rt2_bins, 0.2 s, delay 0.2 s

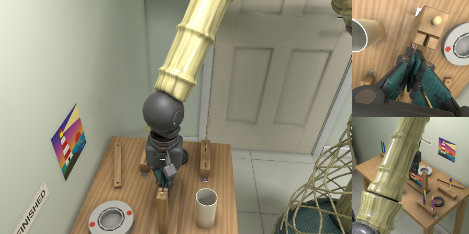R 798 -110 128, 0 0 -100, 89 -46 0, 1. Base. Camera 952 330 691, -30 -74 -60, -93 38 0

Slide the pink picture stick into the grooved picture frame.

0 128 128 128 128 128 128 255 128 128 128
